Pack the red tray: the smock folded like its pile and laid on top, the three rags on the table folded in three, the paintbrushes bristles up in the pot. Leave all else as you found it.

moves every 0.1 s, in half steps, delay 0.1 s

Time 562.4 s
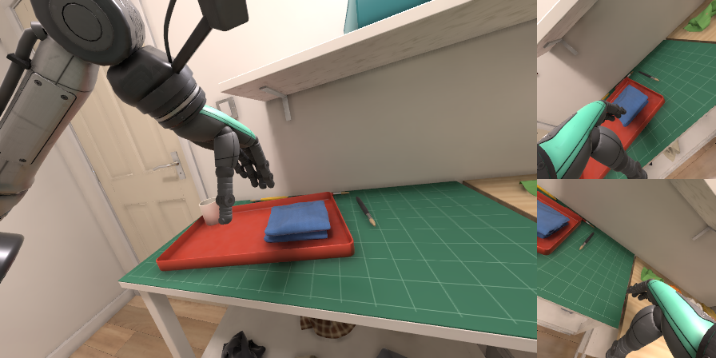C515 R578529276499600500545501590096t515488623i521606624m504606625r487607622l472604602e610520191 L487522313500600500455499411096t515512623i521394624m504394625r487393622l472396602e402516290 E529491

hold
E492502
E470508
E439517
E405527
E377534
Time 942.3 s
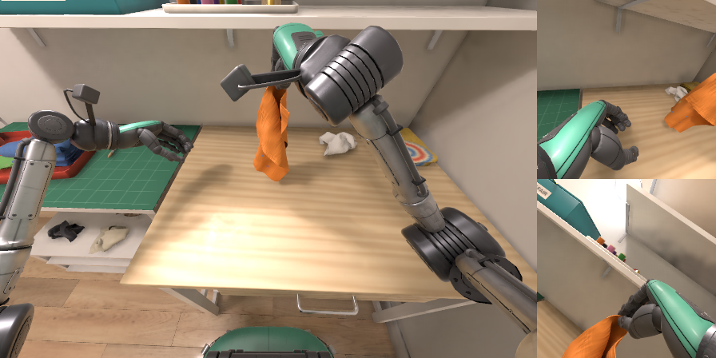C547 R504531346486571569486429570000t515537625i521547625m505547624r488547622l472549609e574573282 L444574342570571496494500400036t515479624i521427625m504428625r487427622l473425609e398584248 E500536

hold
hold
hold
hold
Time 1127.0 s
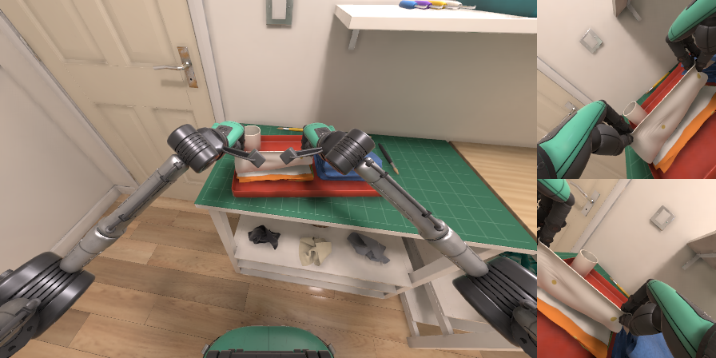C547 R527584354500592540488460591000t514542624i522550626m505548625r487547622l472549609e593582263 L478581351500592540477539411000t515455623i522449626m505451625r487453622l473451609e410582265 E500536

R502514492492500500500 L501514490492500500500
R502514494488500501500 L502516494488500501500
R502514496488500501500 L502514496488500501500
R500510498492500500500 L500508498492500500500
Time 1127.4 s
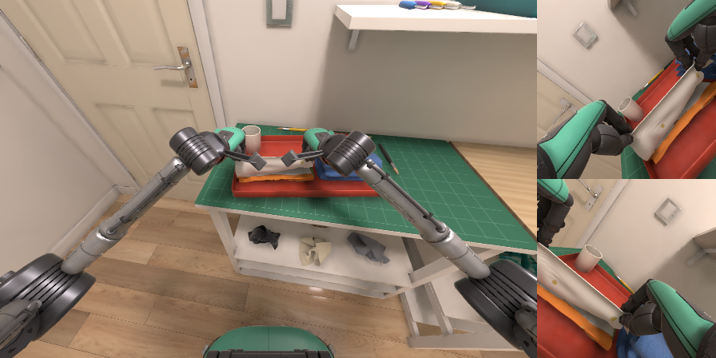C547 R528587352500594534488466593000t514542624i522550626m505548625r487547622l472549609e593582263 L479584348500594535477534409000t515455623i522448626m505451625r487453622l473451609e410583264 E500536

hold
hold
hold
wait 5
R500500500490500501500 L500500500490500501500
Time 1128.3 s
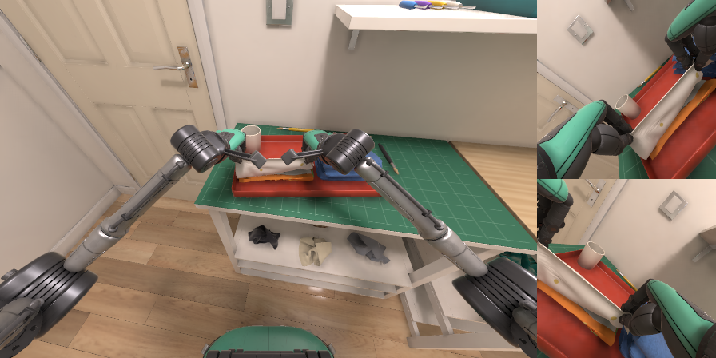C547 R528588351500595531488469594000t514542624i522550626m505548625r487547622l472549609e592582263 L479585348500595531477530407000t515455623i522448626m505451625r487453622l473451609e411583265 E500536

R500502500480500501500 L500500502480500501500
R498504502476500501500 L500498504478500501500
R498506504478500501500 L500500504478500501500
R498504506478500501500 L500500504476500501500
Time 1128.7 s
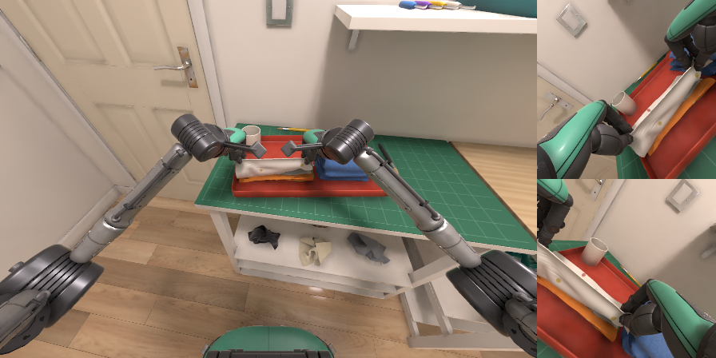C547 R528589351500598520488480597000t514542624i522550626m505549625r487547622l472549609e590581266 L479586348500598521477520405000t515455623i522448626m505451625r487453622l473451609e413581268 E500536

R500504508478500501500 L500498506476500501500
R501504510476500501500 L501500510478500501500
R501504512476500501500 L501500512478500501500
R501504514478500501500 L501500514478500501500
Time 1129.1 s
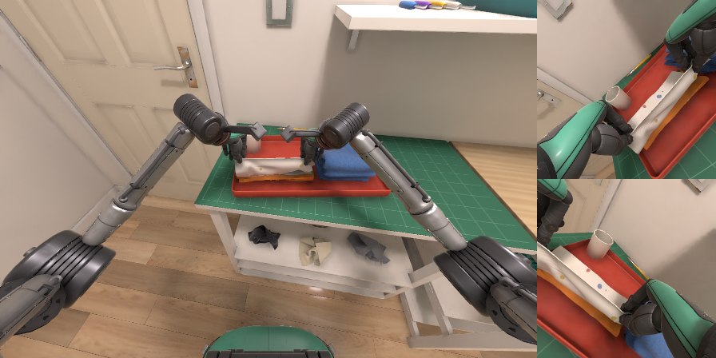C547 R527591352500600504488496599000t514542624i522551626m505549625r487547622l472549609e586578272 L479586349500600504477504403000t514455623i522449626m505451625r487453622l473451609e417578274 E500536

R501504514480500501500 L499500512478500501500
R500502508488500501500 L500500506
R500500502
hold
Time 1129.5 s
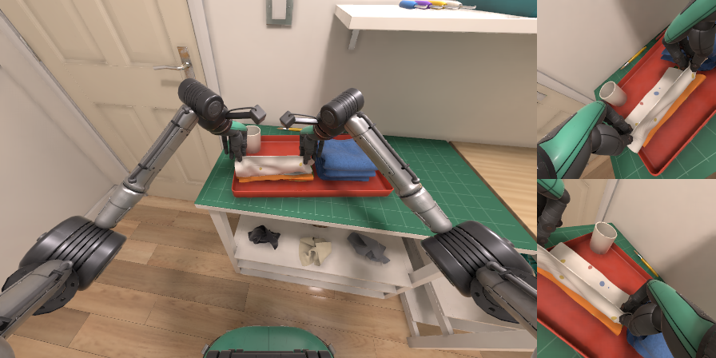C547 R527592354500599490488510599000t514542624i522551626m505549625r487547622l472549609e582576276 L479586351500599490477490403000t514455623i522449626m505450625r487453622l473451609e421575278 E500536

R500498498500500500500 L500498500
hold
hold
hold
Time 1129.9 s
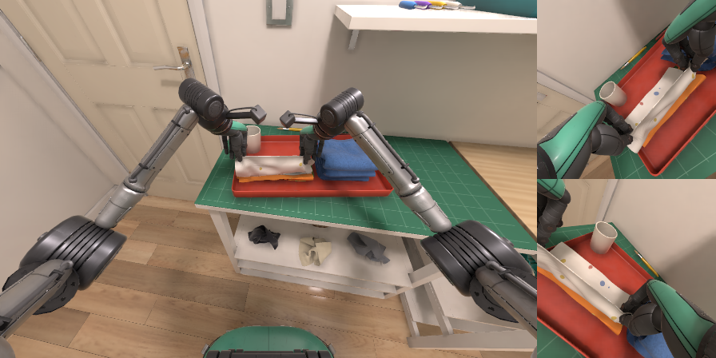C547 R527591354500599490488510599000t514542624i522551626m505549625r487547622l472549609e582576277 L478586351500600490477490403000t514455623i522449626m505450625r487453622l473451609e421575278 E500536

hold
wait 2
R499500510498500500500 L498502506496500500500
R499502518496500500500 L499504514
R499504522496500500500 L499504518496500500500
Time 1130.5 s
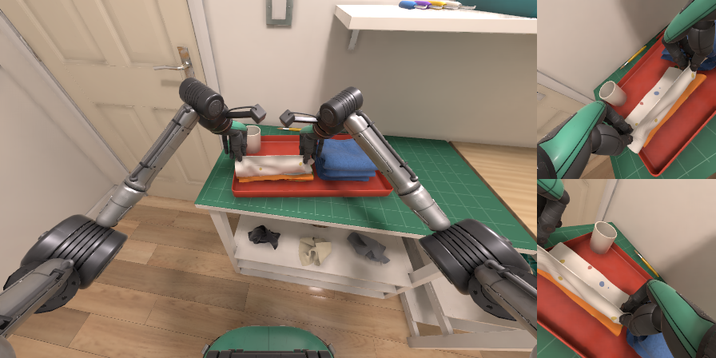C547 R527591355500599489488511599000t514542624i522551626m505549625r487547622l472549609e581575277 L478587352500599489477489403000t514455623i522449626m505450625r487453622l473451609e421575279 E500536

R501506520496500498500 L499506518496500500500
R499504518496500500500 L499508518496498500500
R499504518496500500500 L499508518496498500500
R501506518496500500500 L499508516496500500500
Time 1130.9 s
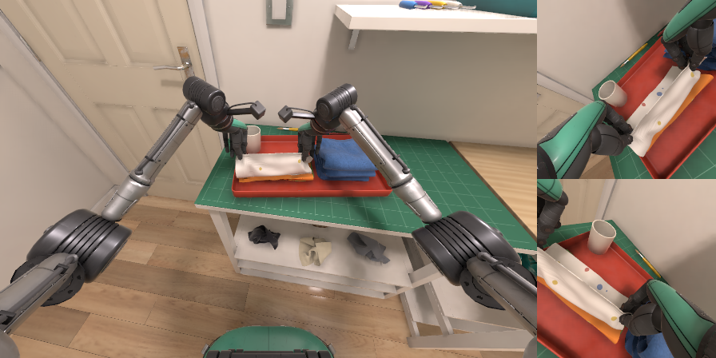C547 R527593359500599485488514598000t514542624i522551626m505549625r487547622l472549609e578573280 L478588356500599486478486403000t514455623i522449626m505450625r487453622l473451609e423574280 E500536

R501506516 L499510516
R501508514496500500500 L499512516496500500500
R501506516 L499512516
R501506516496500500500 L501512516496500500500
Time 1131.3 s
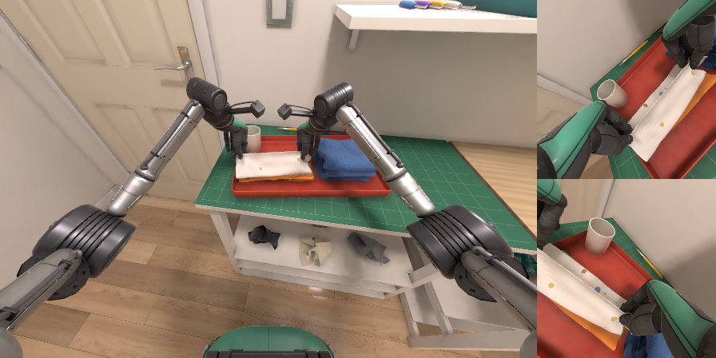C547 R527594363500598482488517598000t514542624i522551626m505549625r487547622l472549609e576572282 L478590359500598483478483404000t514455623i522449626m505450625r487453622l473451609e425572282 E500536

R499508514496500500500 L501514516496500500500
R499510512496500500500 L499514514496500500500
R501508512496500500500 L499516512496500500500
R501508512496500500500 L501516512496500500500
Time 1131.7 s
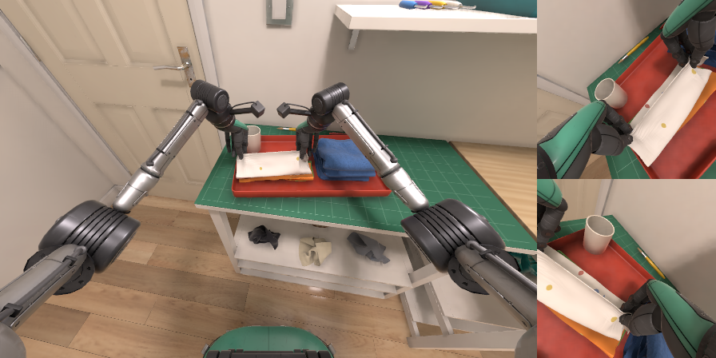C547 R526596366500598479488521597000t514542624i522551626m505549625r487547622l472549609e573570284 L477594362500598479478480405000t514455623i522449626m505450625r487453622l473451609e428571283 E500536

R501510510496500500500 L501516512496500500500
R501512510496500500500 L501514512
R501508510496500500500 L499514512498500500500
R498504506 L498510508
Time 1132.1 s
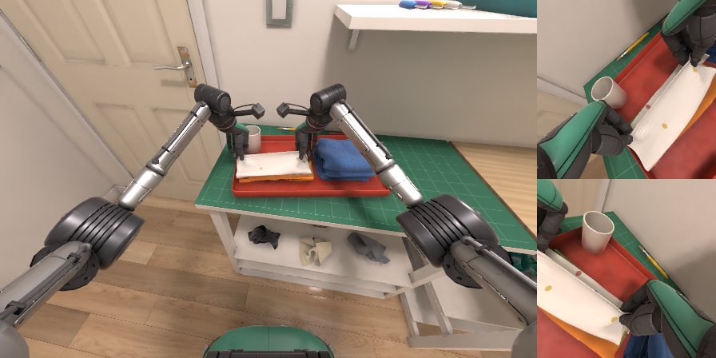C547 R526599368500597476487524596000t514543624i522551626m505549625r487547622l472549609e571568286 L477597365500597477478478405000t514455623i522449626m505450625r487453622l473451609e430570284 E500536

hold
hold
hold
hold
L500500500498500500500
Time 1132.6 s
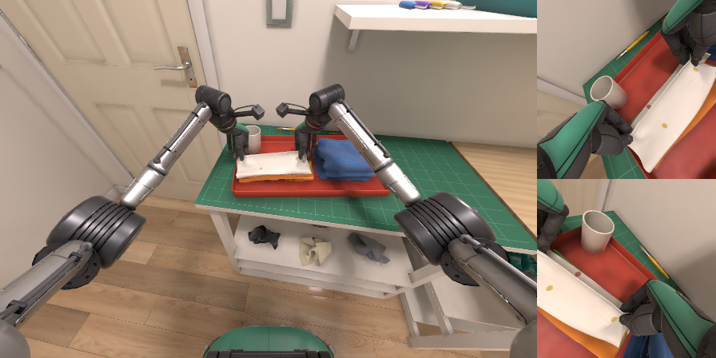C547 R526599368500597476487524596000t514543624i522551626m505549625r487547622l472549609e570568286 L477598366500597477478477405000t514455623i522449626m505450625r487453622l473451609e430570285 E500536

hold
L500498498
L500498498
hold
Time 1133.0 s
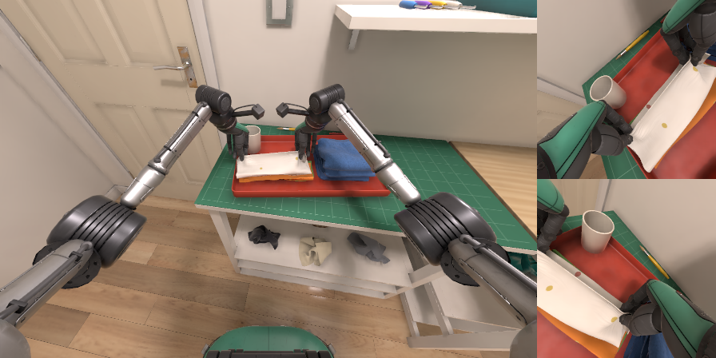C547 R526599368500597476487524596000t514543624i522551626m505549625r487547622l472549609e570568286 L477598365500597476478477405000t514455623i522449626m505450625r487453622l473451609e430570285 E500536

hold
Rt504526487i497483492m500493496r500502500l500502500 Lt504477488i498516493m500506496r500499500l499498501
Rt502510495i498496498m499504499r500510501l499507501 Lt502493496i499504497m499497499r500493500l498492501
Rt501490500i499511500m499514501r500515501l499517501 Lt502512500i501491500m499483502r500483500l499485501
Rt501482501i499511499m499518501r500515500l499518500 Lt502519502i502486500m499487501r500481500l500484500
Rt502480502i499515499m500514500l501510499 Lt501522502i501486499m499486500l501490500
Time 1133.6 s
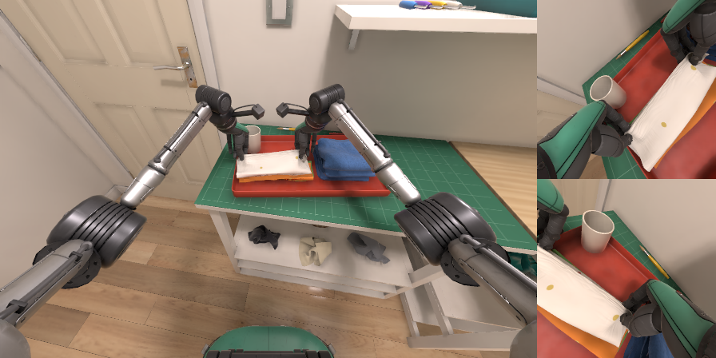C547 R526599368500597476488524596003t514540623i521557626m504558626r487558622l471561610e570568286 L477598365500597476478476405003t515459623i521443626m504440626r487441622l471440610e430570285 E500536

Rt500489501i500510500r500508499l501506499 Lt500512501m500494499l501493499
Rt500497500i500505500m500502500 Lt500504500i500497499m500497499l501496499
Lt500499500
Rt500501500m500499500l500501500
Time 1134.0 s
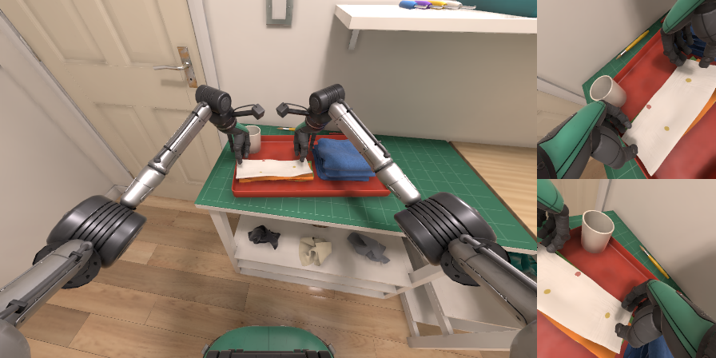C547 R526599368500597476487524596029t515525624i521568625m504569625r487568621l472570609e570568286 L477598365500597476478476405029t515475624i521432625m504432625r487432622l473431609e430570285 E500536

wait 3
R500498502 L500498500
R503488510 L500486506
R503476516 L501474510
R501468518 L501468510
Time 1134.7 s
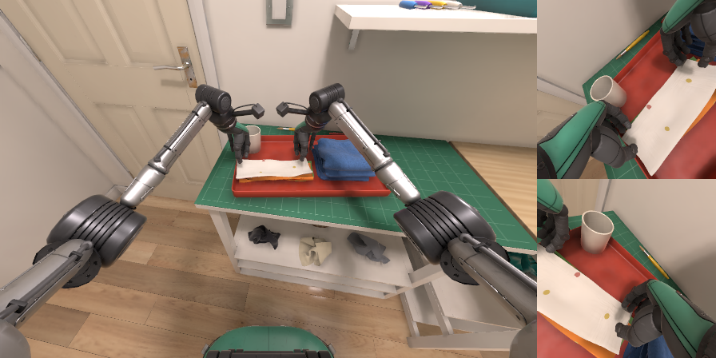C547 R526598369500597476487524596027t515526624i521568625m504568625r487569621l472570609e570567286 L477597366500597476478476405028t515474624i521432625m504432625r487432622l473430609e430569285 E500536

R501468514 L500468506
R500466508 L500466504
R500466500 L500466500
R500466492506500500500e516492499 L500468494506500500500
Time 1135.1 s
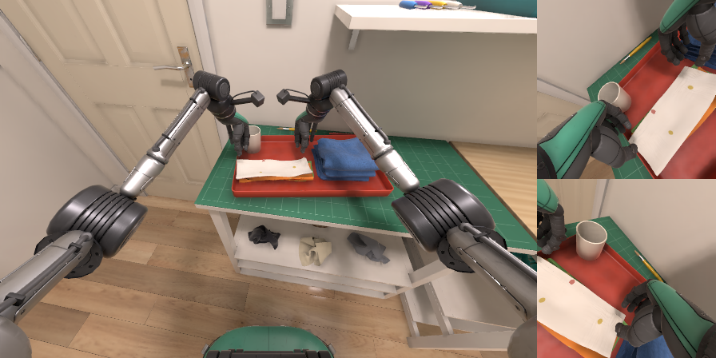C547 R526592372500597476487524596027t515526624i521568625m504568625r487569621l472570609e568563289 L477590368500597476478477405028t515474624i521432625m504432625r487432622l473430609e432566287 E500536

R499468484512500499500 L499470488512500499500
R499470476514500499500 L499470484514500499500
R499470474512500499500 L499470484512500499500
R499470474512500499500 L497472484512500499500
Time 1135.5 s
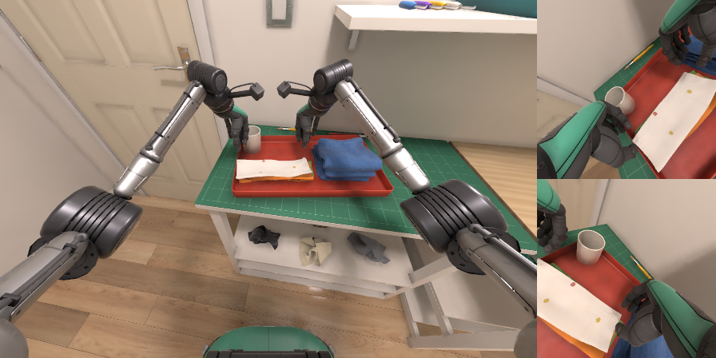C547 R526585370500598483487517598027t515526624i521568625m504568625r487569621l472570609e572564288 L477584366500598483478483404028t515474624i521432625m504432625r487432622l473430609e429566287 E500536

R497472476512500499500 L499472484512500499500
R499472476512500499500 L499472482514500499500
R499472474512500499500 L499470482514500499500
R499472474512500499500 L499470482512500499500e480500495
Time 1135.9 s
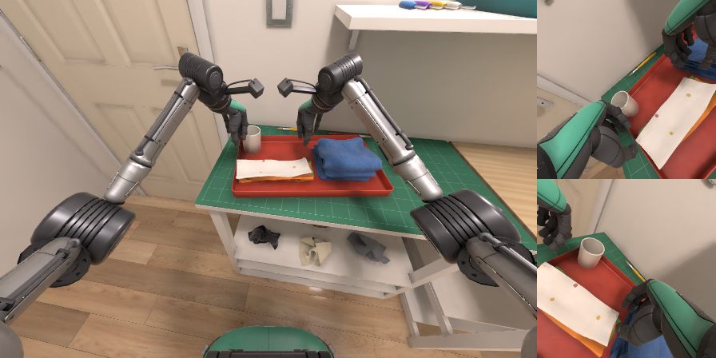C547 R526578364500600493488507599027t515526624i521568625m504568625r487569621l472570609e578567284 L477578362500600494478494403028t515474624i521432625m504432625r487432622l473430609e425569284 E500536

R497472476512500499500 L499472484512500499500
R499482484 L499484490
R500492494502500500500
R500500500
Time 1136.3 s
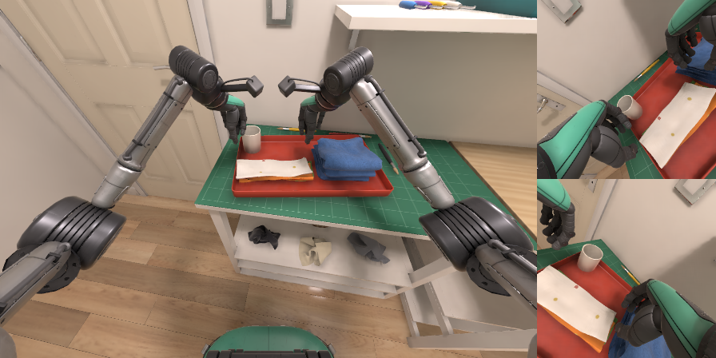C547 R526574361500600500488500599027t515526624i521568625m504568625r487569621l472570609e580568283 L477573360500600500478500403028t515474624i521432625m504432625r487432622l473430609e422568283 E500536

hold
L500498500
hold
hold
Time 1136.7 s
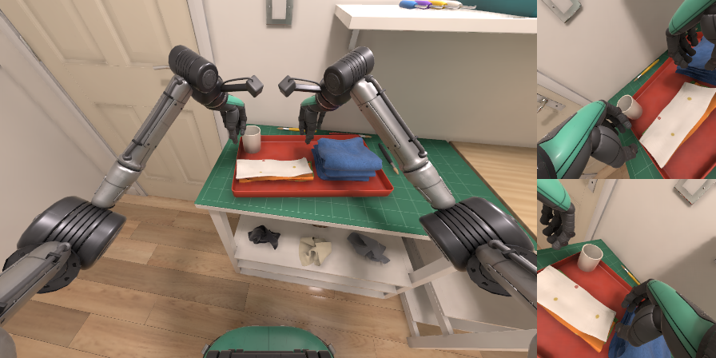C547 R526574361500600500488500599027t515526624i521568625m504568625r487569621l472570609e580568283 L477573360500600500478500403028t515474624i521432625m504432625r487432622l473430609e422568283 E500536

L500498500
hold
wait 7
R494504508508502500500 L476496491506504500500
R491510518514504499500i500499500r500499500 L453492482510508497500
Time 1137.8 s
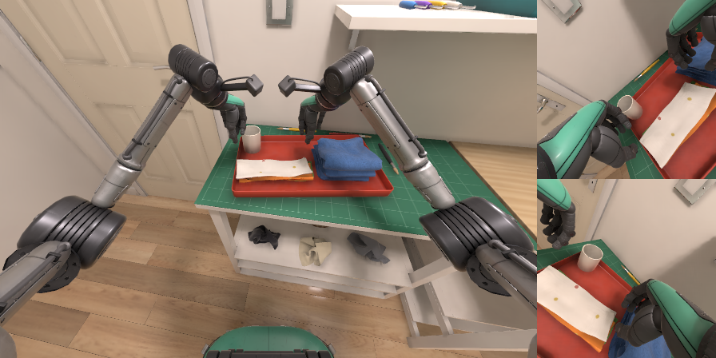C547 R526574361500600500488500599027t515526624i521568625m504568625r487569621l472570609e580568283 L477573360500600500477500403028t515474624i521432625m504432625r487432622l473430609e422568283 E500536

R487514523516506499500 L441492479510510495500
R487514523516506501500 L441492479510510496500
R489516523516506501500 L441492479510508496500
R491514522516504499500t500501500m500499500 L443492479512508495500
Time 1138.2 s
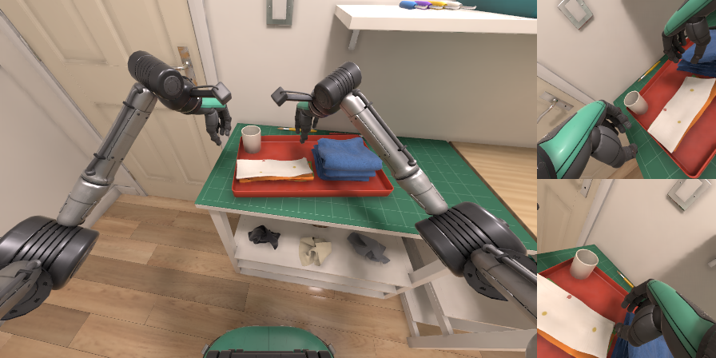C547 R523577367499599513492487599027t515526624i521567625m504568625r487568621l472570609e579571282 L464571355503599510470510405028t515474624i521432625m504432625r487432622l473430609e409572274 E500536

R489514523516504499500 L443492479512510495500
R487514523516506501500 L443492479510510495500
R487514523516506501500 L443492481510510495500
R489514523516506499500l500499500 L443492481510510495500
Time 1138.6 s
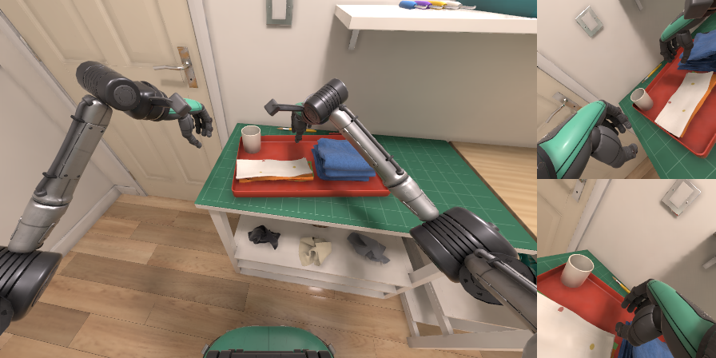C547 R521580372499597523496477597026t515527624i521567625m504567625r487568621l472570609e578572281 L453569351507598517465518408028t515474624i521432625m504432625r487432622l473430609e402574266 E500536

R489516521516506499500 L443492479510508495500
R489514521516504501500 L445492481510508496500
R493508512 L465496488
R498502504504502500500
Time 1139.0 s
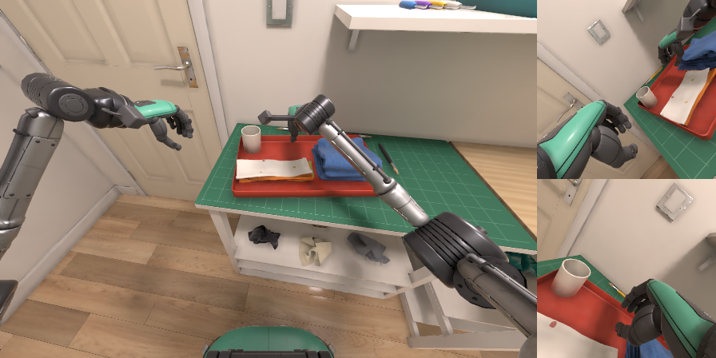C547 R518583376500594534499466594026t515527624i521567625m504567625r487568621l472569609e575575280 L442568346511597524460526412028t515474624i521432625m504432625r487432622l473430609e393574254 E500536

L500500500500500500500
L502498500
hold
B504503498
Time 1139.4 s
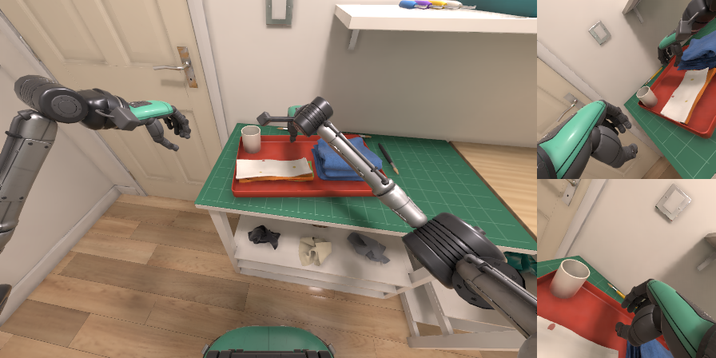C547 R518583376500594534500466594026t515527624i521567625m504567625r487568621l472569609e575575280 L442568346511597524460526412028t515474624i521432625m504432625r487432622l473430609e392574253 E500536

B511507493
B519513487
B526517483
B531520480
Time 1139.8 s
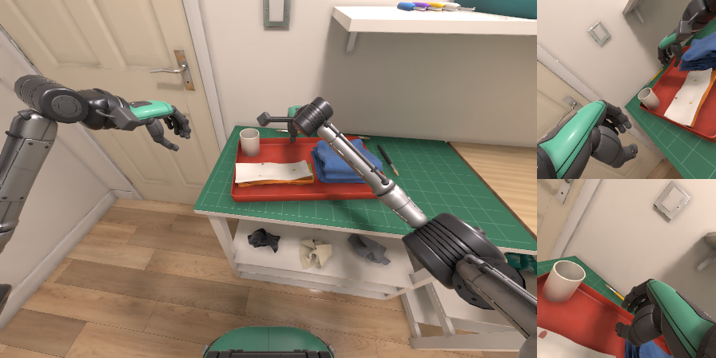C547 R518583377500594534500466594026t515527624i521567625m504567625r487568621l472569609e575575280 L442568346511597524460526412028t515474624i521432625m504432625r487432622l473430609e392575254 E500536

B534522478
B535523477
B535523478
B532521479
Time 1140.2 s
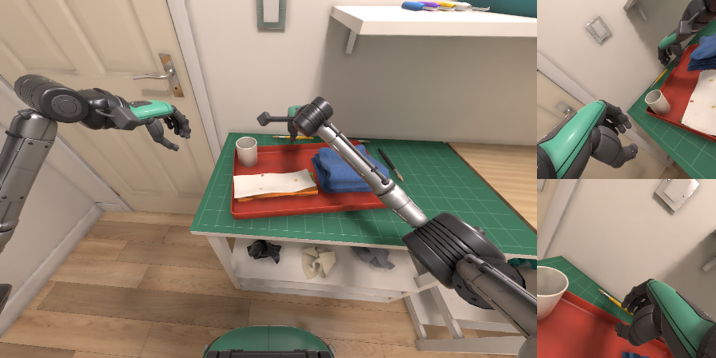C547 R518583376500594534500466594026t515527624i521567625m504567625r487568621l472569609e576575279 L442568346511597524460526412028t515474624i521432625m504432625r487432622l473430609e393574251 E500536

R500500500 B528518482
B522514486
B514509491
B506504495
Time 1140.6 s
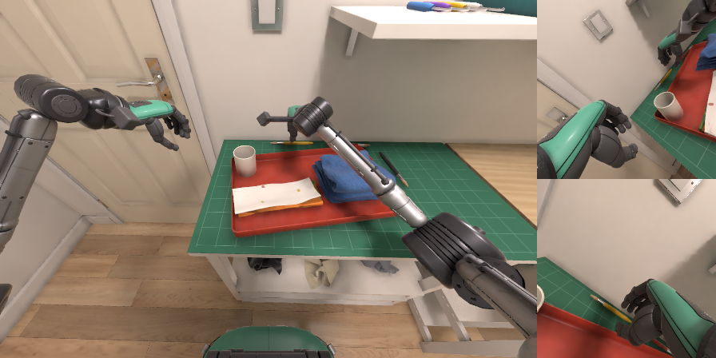C548 R518584376500594534500466594026t515527624i521567625m504567625r487568621l472569609e576575279 L442568346511597523460526412028t515474624i521432625m504432625r487432622l473430609e393574252 E500536

hold
hold
hold
hold
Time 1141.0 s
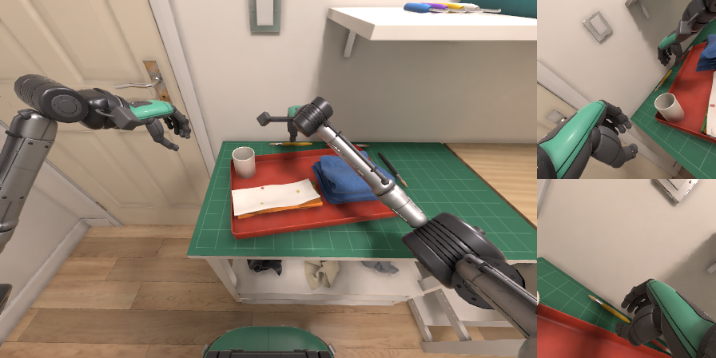C547 R518583377500594534500466594026t515527624i521567625m504567625r487568621l472569609e575575280 L442568346511597524460526412028t515474624i521432625m504432625r487432622l473430609e392575254 E500536

hold
hold
hold
R501512518
